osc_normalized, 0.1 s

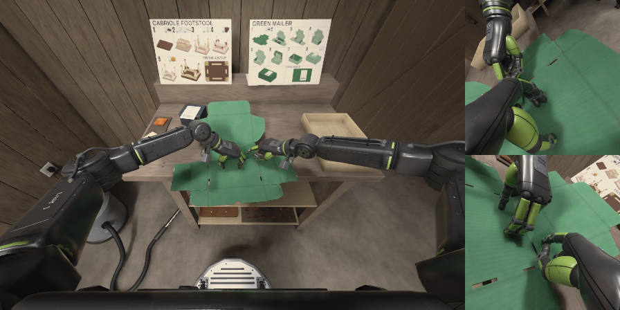R 535 -126 881, 14 16 -98, 63 74 22, 0, tips 32 78 94, 29 111 121, 5 41 64, -10 38 59, -22 37 55. L 502 3 878, 2 0 -100, -11 99 -1, 55, tips 14 -12 125, 24 -82 126, 6 -82 126, -10 -40 66, -21 -39 60. Base. Head 0 49. Camera 100 -1 1409, 66 0 -75, 0 -100 0

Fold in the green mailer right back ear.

[-0.025, -0.062, 0.041, 0.000, 0.000, 0.060, 1.00, 0.000, 0.000, 0.000, 0.000, 0.000, 0.000, 0.000, 0.000, 0.000, 0.000, 0.000, 0.000, 0.000, 0.000, 0.000, 0.000, 0.000, 0.000, 0.000, 0.000, 0.000, -0.08, 0.000, 0.000, 0.000, 0.000, 0.000, 0.000, 0.000, 0.000, 0.000, 0.000, 0.000, 0.000, 0.000, 0.000, 0.000, 0.000, 0.000, 0.000, 0.000, 0.000]
